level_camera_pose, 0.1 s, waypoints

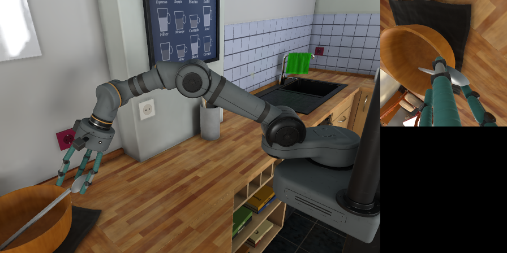R -373 472 647, -49 85 -20, 69 51 51, 65. Base. Camera 686, -2 42 91, 100 4 0
R407618412451585480569551551065 B500500500

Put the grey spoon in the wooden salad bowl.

R405624411450584480569553550059
